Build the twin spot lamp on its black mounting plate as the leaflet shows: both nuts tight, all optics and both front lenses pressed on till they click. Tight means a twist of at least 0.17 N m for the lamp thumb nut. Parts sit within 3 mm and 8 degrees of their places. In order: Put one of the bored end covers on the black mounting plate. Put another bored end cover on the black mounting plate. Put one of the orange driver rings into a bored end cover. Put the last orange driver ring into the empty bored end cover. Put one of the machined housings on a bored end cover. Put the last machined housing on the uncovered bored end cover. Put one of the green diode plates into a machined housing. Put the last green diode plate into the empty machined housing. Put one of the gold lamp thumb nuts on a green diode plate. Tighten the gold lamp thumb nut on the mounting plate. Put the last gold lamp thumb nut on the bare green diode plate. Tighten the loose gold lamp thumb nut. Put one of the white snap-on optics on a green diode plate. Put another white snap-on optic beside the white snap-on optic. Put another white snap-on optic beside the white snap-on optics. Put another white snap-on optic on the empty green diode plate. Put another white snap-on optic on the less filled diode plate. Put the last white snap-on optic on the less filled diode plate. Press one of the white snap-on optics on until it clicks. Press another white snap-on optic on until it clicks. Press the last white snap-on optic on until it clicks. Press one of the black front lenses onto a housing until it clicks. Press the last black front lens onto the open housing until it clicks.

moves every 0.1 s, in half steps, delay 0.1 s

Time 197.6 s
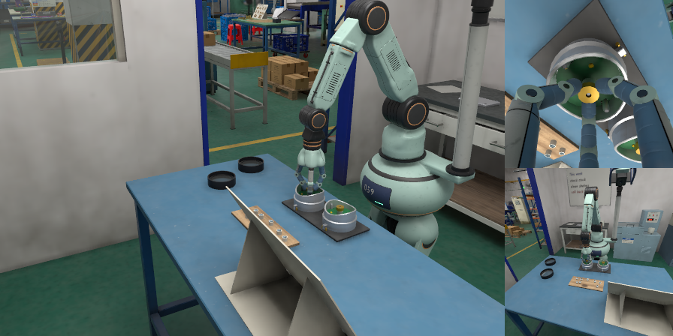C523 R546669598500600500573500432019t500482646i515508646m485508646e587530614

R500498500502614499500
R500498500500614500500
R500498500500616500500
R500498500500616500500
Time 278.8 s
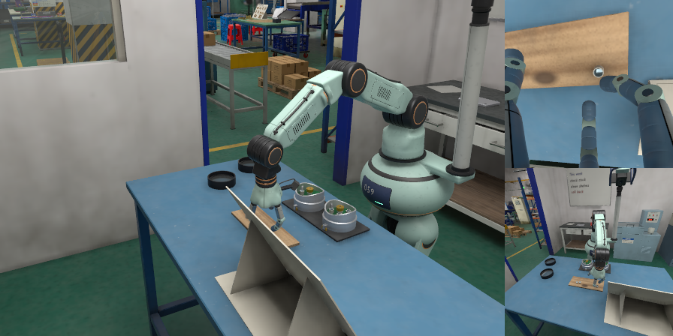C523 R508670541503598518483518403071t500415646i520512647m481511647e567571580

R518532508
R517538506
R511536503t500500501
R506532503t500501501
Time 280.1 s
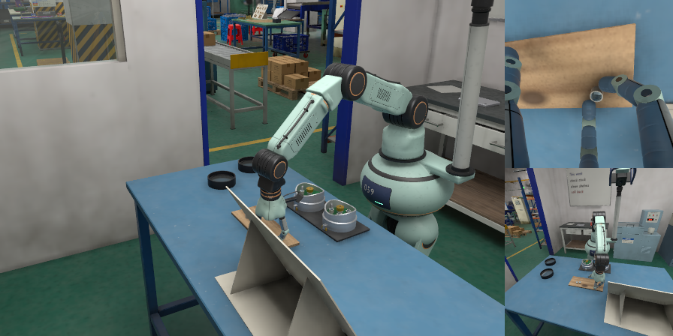C523 R511681543503598517483518403071t500410644i518511647m482510647e566573579

hold
Ri498499500m502499500
Rt500501500
Ri498499500m502499500
Rt500501501
Ri498499500m502499500
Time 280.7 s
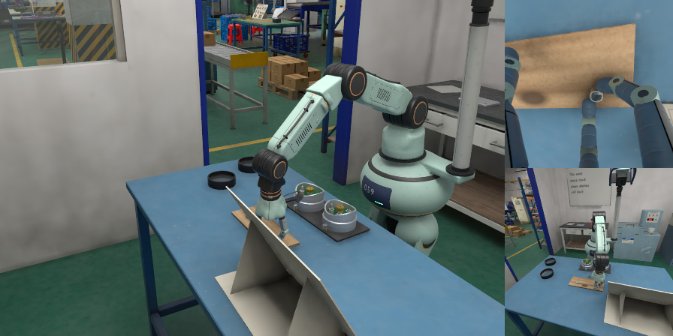C523 R511681542503598517483518403067t500411644i516509647m485509647e566573579

hold
Rt500501500i498499500m502499500
Rt500500499
Ri499499500m501499500
Rt500499500
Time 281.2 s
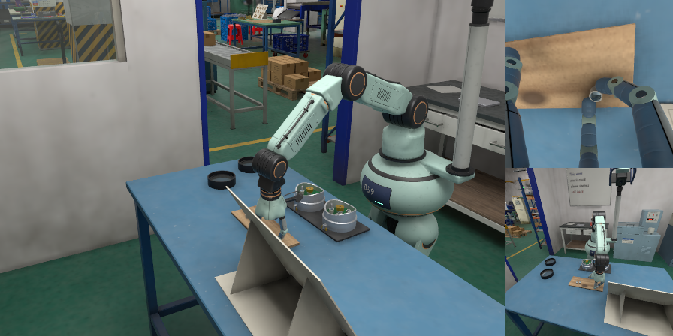C523 R511681542503598517483518403066t500412645i515509647m485508647e566573579

R500498500t500502501
R500492500t500502501m502500500
R500482500t500501500i498501500m502501500
R503462505
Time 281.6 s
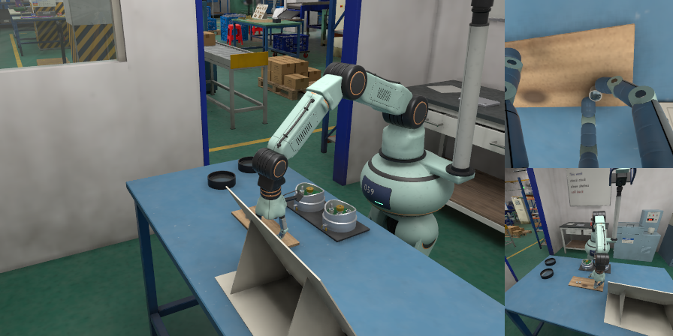C523 R511680543503598517483518403065t500413645i516508647m485508647e566572579

R507442512
R515424528
R527418545
R539438567
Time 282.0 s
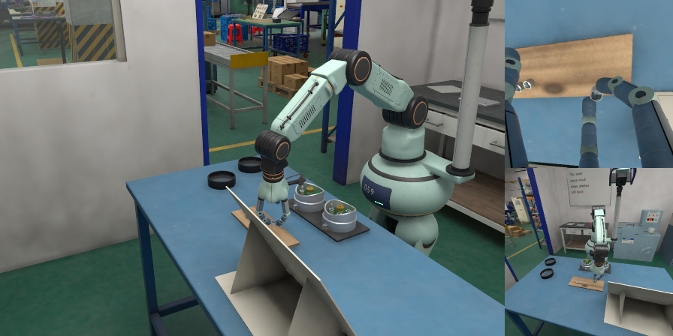C523 R514666547502599517483517403066t500412644i515510648m486509648e570563583

R551466588
R555484600
R557494603
R559500602
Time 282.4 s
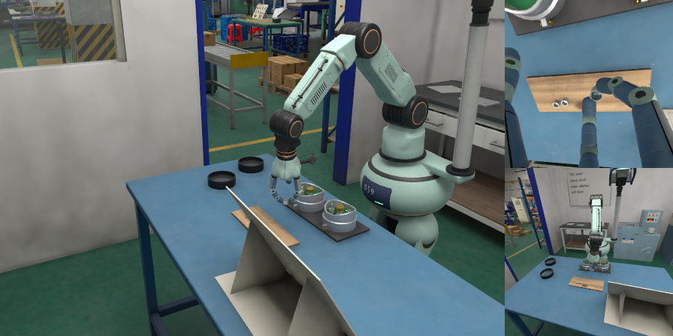C523 R524659566502599517483517403066t500412644i515510648m486509648e578545594

R558502601
R557502599
R556506597
R551508588
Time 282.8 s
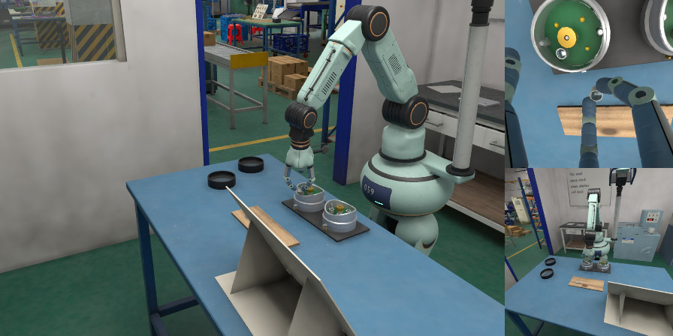C523 R537660588502599517483517403066t500412644i515510648m486509648e585534605

R543510577
R534510561
R527508545
R514504525
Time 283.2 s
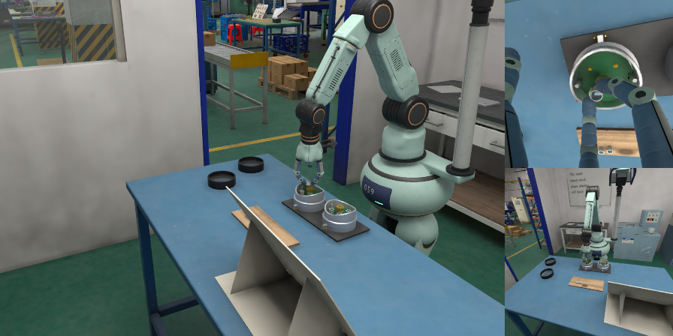C523 R546662603503599517483517403066t500412644i515510648m486509648e590529613

hold
hold
hold
R505504504
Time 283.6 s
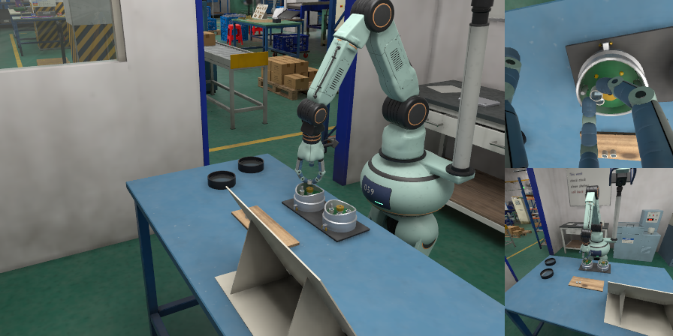C523 R547662605503598517483518403066t500412644i515510648m486509648e591528614

R507506508
R507510508
R503516505
R501524502
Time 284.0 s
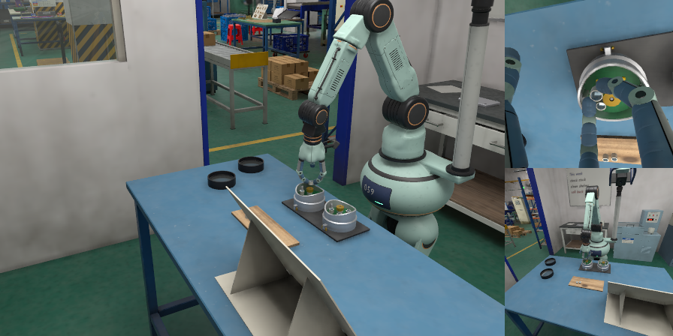C523 R548664607503598517483518403066t500412644i515510648m486509648e589529614

R500528500
R500526500
R500518500
R500512500
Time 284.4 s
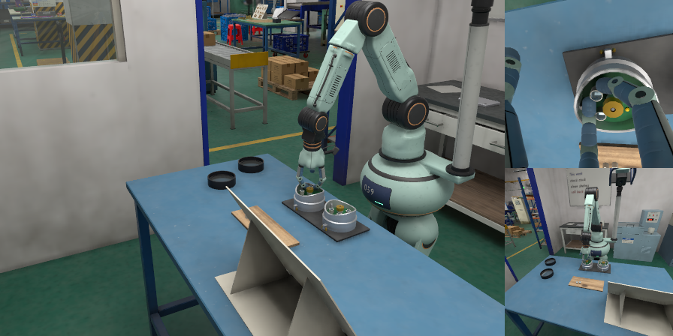C523 R548669606503598517483518403066t500412644i515510648m486509648e586531613

R500508500
hold
Rt500502501i498498499
hold
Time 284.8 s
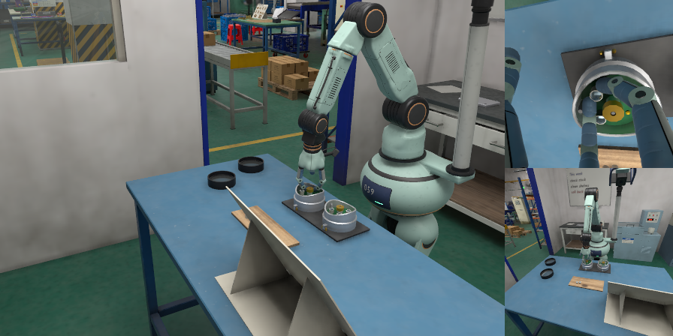C523 R548671606503598517483518403066t500412644i515509648m486509648e585532612

hold
Ri501501500m499501500
Ri500502500
hold
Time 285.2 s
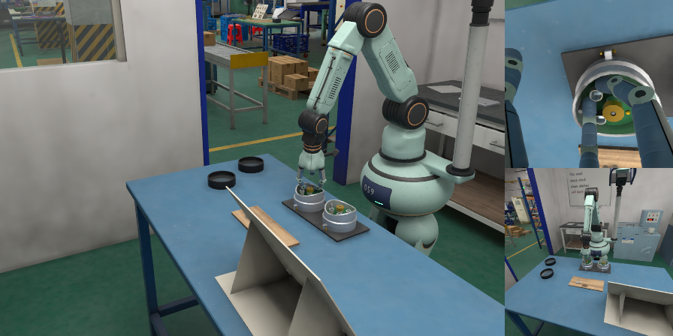C523 R548671606503598517483518403065t500414645i516508648m486509647e585532612

Ri500502500m499500500
hold
Rm498500500
Ri501501500m498499500
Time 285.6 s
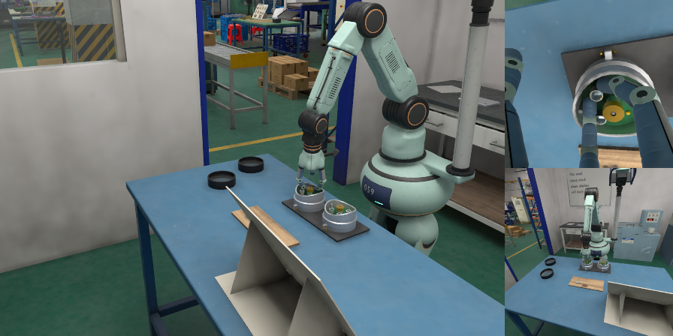C523 R548671606503598517483518403066t500414645i517510648m486509647e585532612

hold
Ri502501500
hold
hold
R500490500t500501501m491504501
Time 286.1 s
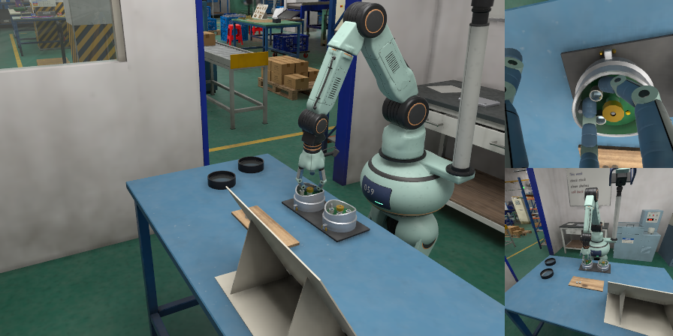C523 R548671606503598517483518403067t500414645i518511648m486509647e585532612

R500478500m487506501
R500468500m488506501
R495466498500506500500m497502500
R466470484500528500500m504498500
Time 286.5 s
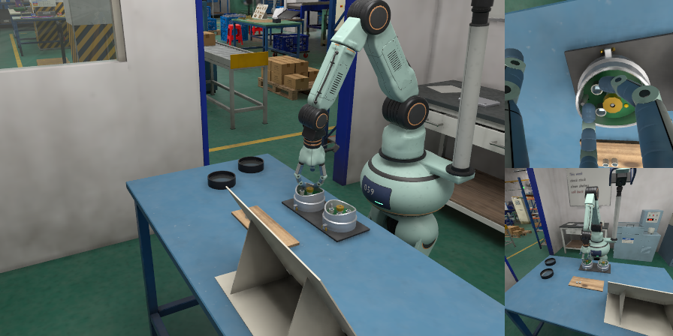C523 R548665606503598517483517403075t500415646i519511648m474514648e588530613

R437480469500552500500i501500499m506497499
R419488460500566500500
R413492459500570500500
R416494460500570500500
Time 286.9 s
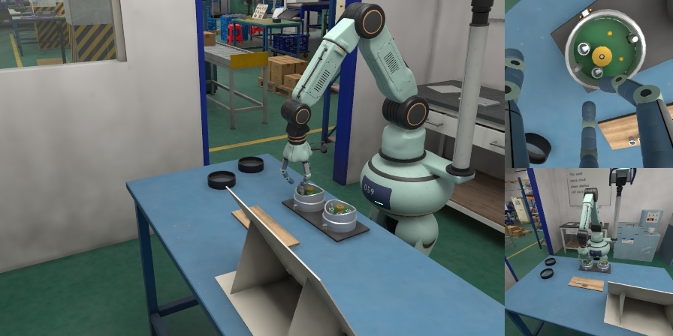C523 R534661600509598515446518418071t500415646i519511647m479512647e584533612

R417498461500570500500
R416500460500570500500
R414502461498568501500
R416502460498568501500
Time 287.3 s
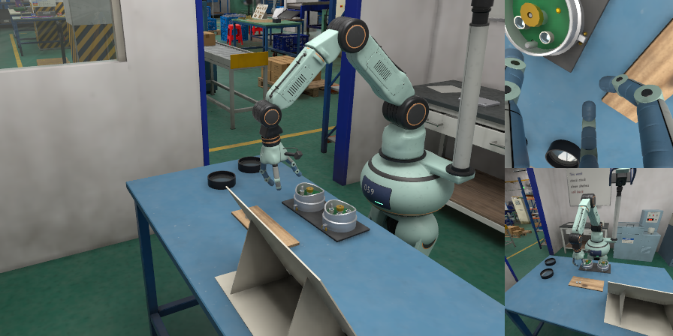C523 R516660591516598508412518457071t500415646i519511647m480512647e572543609

R417504461498570501500
R423516465501568502500
R432532469501564502500
R453542478498554501500
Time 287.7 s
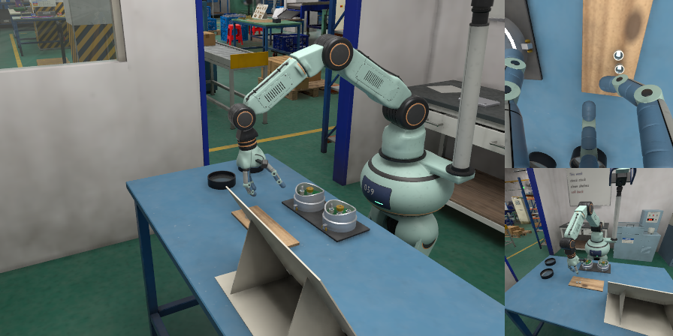C523 R499663583518598500402518506071t500415646i519511647m480512647e561556607

R474544487498542501500
R491528496499522503500
hold
hold
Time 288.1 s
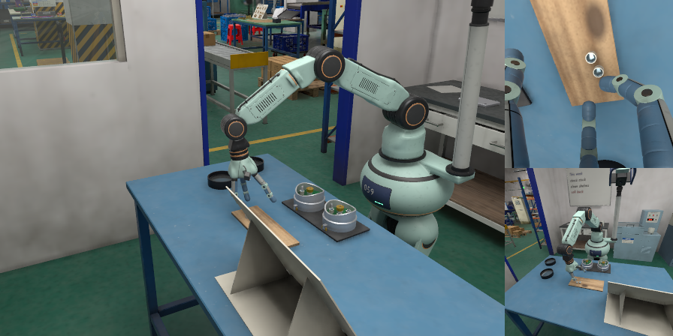C523 R494670580517598495406518530071t500415646i519511647m480512647e555565607

R500500500500500500500
hold
hold
R501514490t500497499
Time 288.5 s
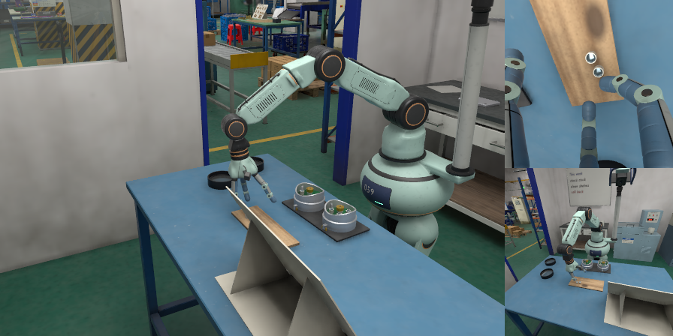C523 R494670580517598495406518531071t500415646i519511647m480512647e555564607

R505532479
R505540481t500497499
R503538489
R500530496
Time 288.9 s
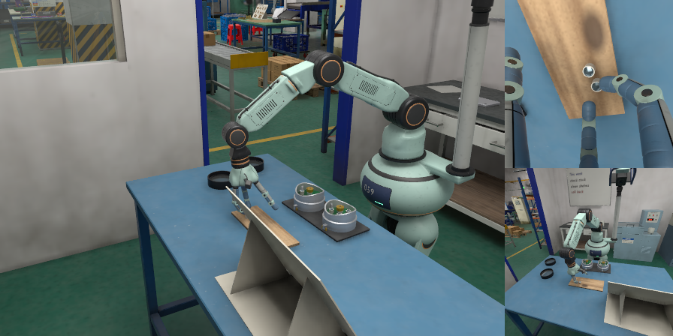C523 R495677577517598495406518530074t500411645i519511647m480512647e554568605

R502524499t500499500
R502512499
hold
hold
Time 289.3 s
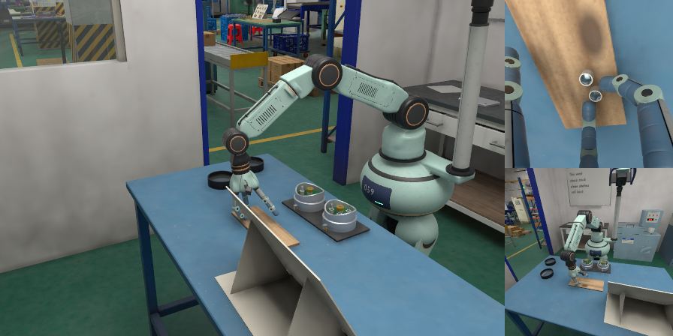C523 R495681576517598495406518530074t500410645i519511647m480512647e553571604

Rt500499500
Ri498499500m502499500
Rt500499499
hold
Ri498499500m502499500
Rt500501500
Rt500502501i498499500m502499500
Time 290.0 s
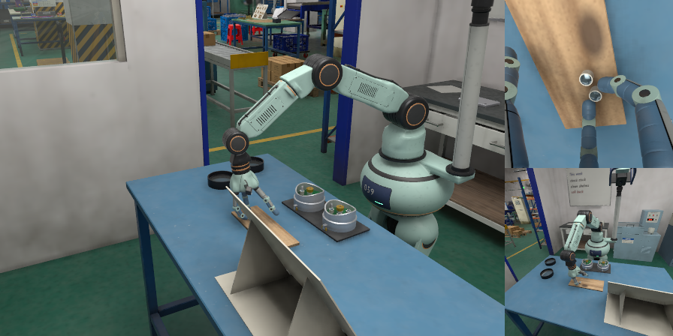C523 R495681576517598495406518530071t500409644i517510647m482510647e553571604

hold
Ri498499500m502499500
hold
Ri498499500m502499500
hold
Ri498499500m502499500
hold
Ri499499500m501499500
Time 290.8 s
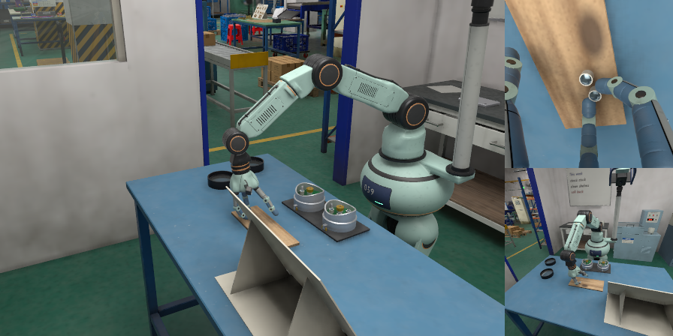C523 R495681576517598495406518530066t500411644i515509647m485509647e553571604

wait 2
R500492500i498500500m502500500
R500482500
R504460503
R513438507
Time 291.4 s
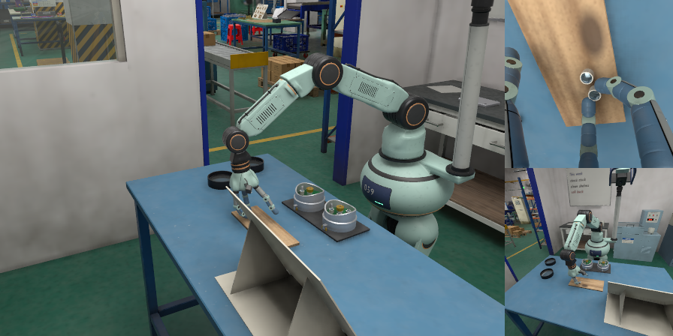C523 R495679576517598495406518530066t500411644i514508648m485509648e553570604

R532420512
R553418517
R579438527
R603468537
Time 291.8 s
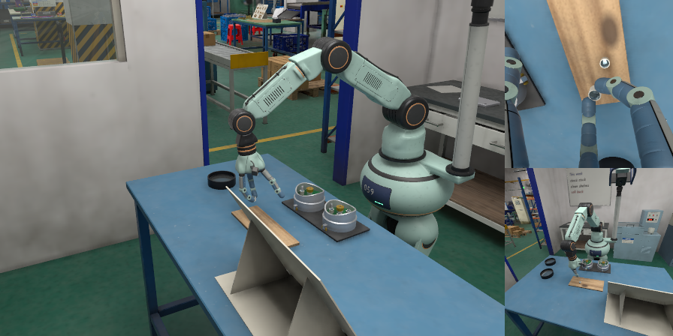C523 R501663579516599494406517530066t500411645i514508648m485509648e561555607

R612490541
R614498540
R614502540
R611504539
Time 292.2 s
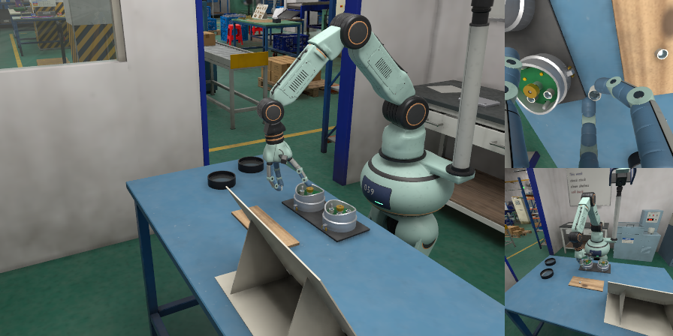C523 R525659587516599494406517530066t500411645i514508648m485509648e576539612

R602508535
R588510531
R569510526
R550510520
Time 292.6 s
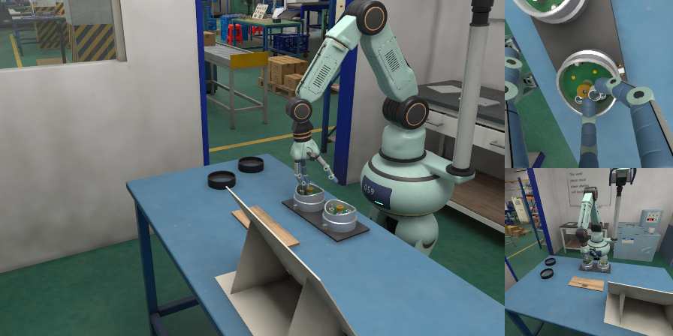C523 R547661594516599494406517530066t500411645i514508648m485509648e587530616

R526506511
R508502502
hold
hold
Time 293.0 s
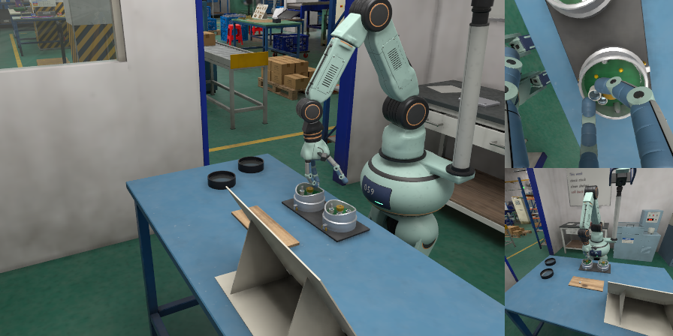C523 R553662597517598494406518530066t500411645i514508648m485509648e590528617

R503502496
R505506493
R505510493
R503516496500502500500
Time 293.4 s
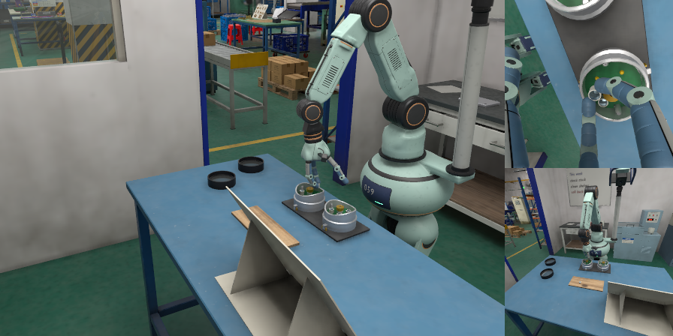C523 R554663596517598494406518530066t500411645i514508648m485509648e589529616

R502524499
R500528500
R500524500
R500518500
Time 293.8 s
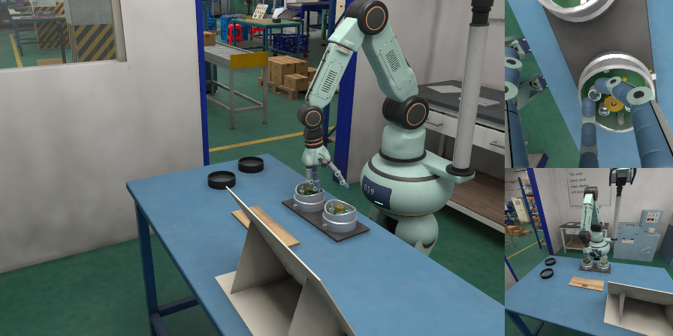C523 R555668596517598494407518531066t500411645i514508648m485509648e586531615

R500512500
R500508500
hold
hold
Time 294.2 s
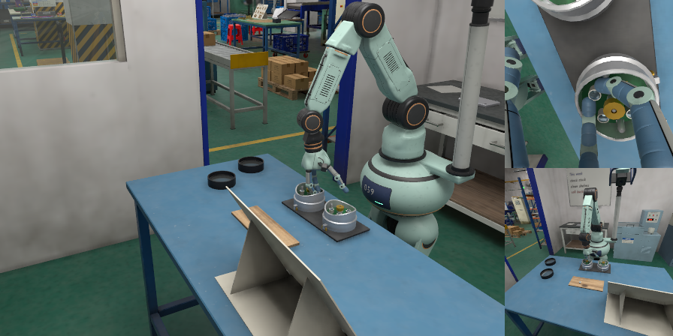C523 R554670596517598494407518531066t500411645i515508648m485509648e584532614

hold
Ri501501500m499501500
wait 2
Ri501501500m499501500
hold
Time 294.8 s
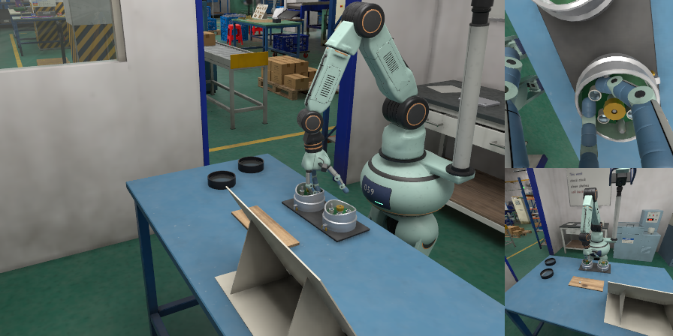C523 R554671596517598494407518531067t500411645i516509648m484509648e584533614

Ri501501500m499500500
Rm499500500
Ri501501500
Rm499501500
Ri501501500
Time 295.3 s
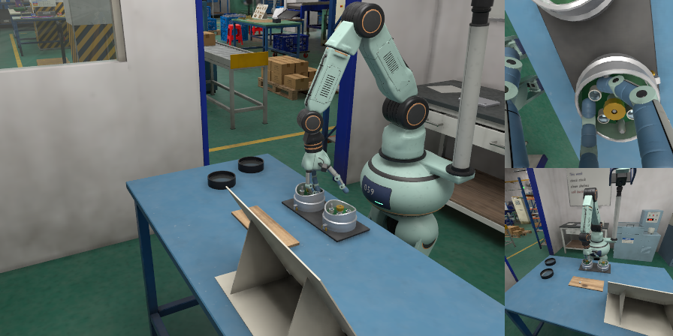C523 R554671596517598494407518531070t500411645i517510648m483510648e584533614

Rm499501500
Ri501501500
R500498500t500503502i502501499m498501499
R500490500
R500480500t500503501m498501499
R500470500t500502500
R496464497500502500500
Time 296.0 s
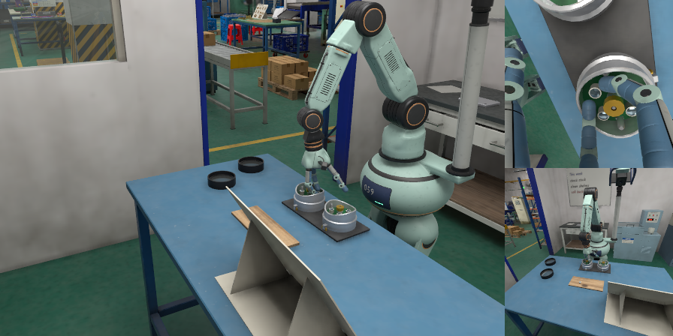C523 R554668596517598494407518531070t500414646i519511647m481511647e585531614

R470470487500520500500
R440482474500542500500
R422488466502556499500
R415490462502560499500
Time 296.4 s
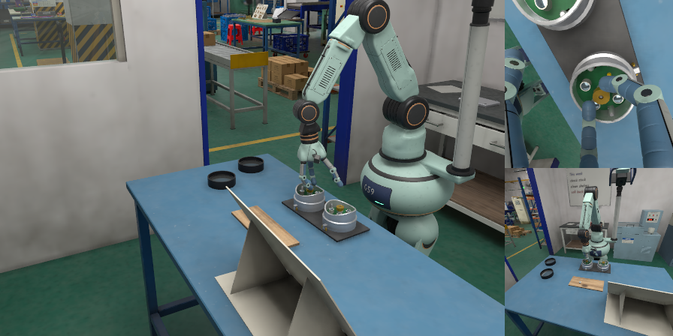C523 R548662593515598492413517545071t500415646i519511647m480512647e587530615

R412494460500562500500
R410498461498562501500
R411500463499562503500
R411500463501562502500
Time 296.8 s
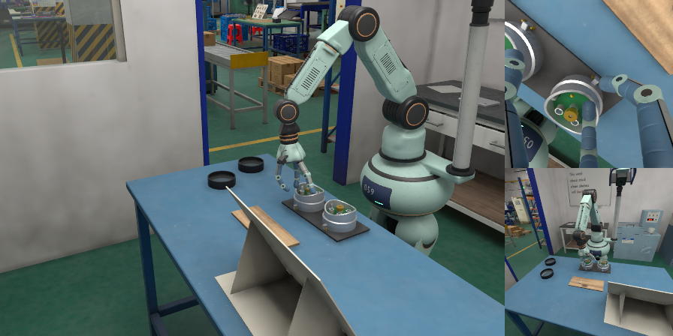C523 R526661583510598486447518583071t500415646i519511647m480512647e577538612

R412500460500564500500
R414504461498562501500
R427520467499556503500
R443538475499550503500
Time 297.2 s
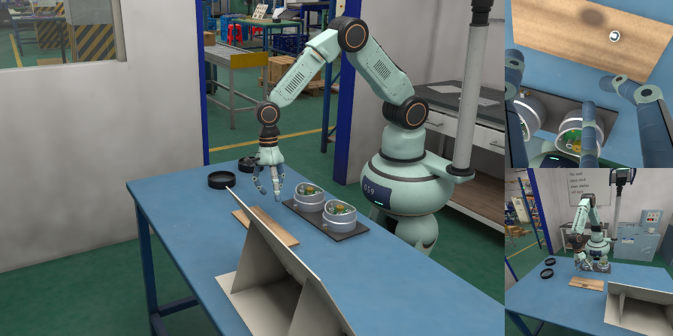C523 R510661576504598483484517597071t500415646i519511647m480512647e571544610

R464544484499540503500
R481540490501530502500
R493524495501518502500
hold
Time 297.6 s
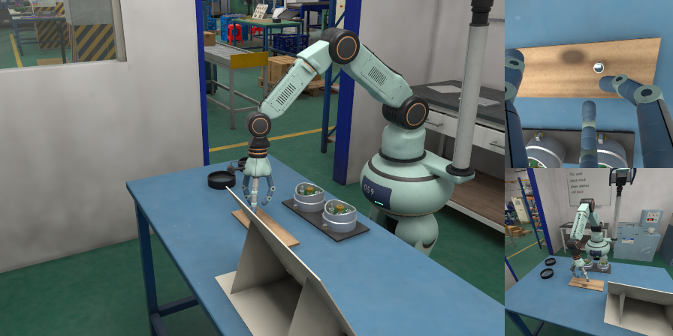C523 R500670572498599483517517597071t500415646i519511647m480512647e564552606

hold
hold
R489516497t500499500
R477530492
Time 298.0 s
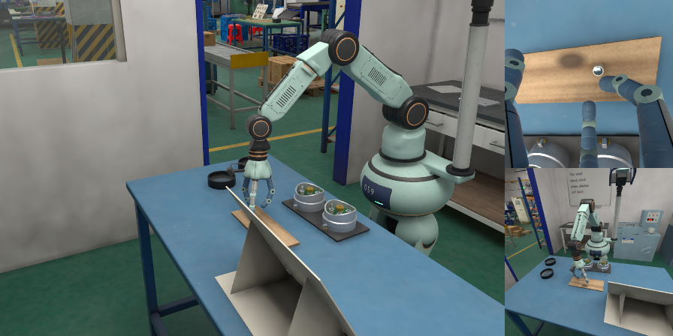C523 R500670572497599483518517597071t500415646i519511647m480512647e564552606

R480538493t500499500
R488538495t500497499
R495532498
R497524499t500498499
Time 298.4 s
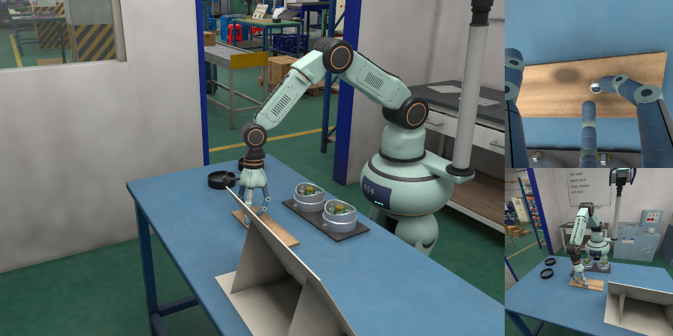C523 R497678570497599483518517597072t500413646i519511647m480512647e560558604

R500512500
hold
hold
hold
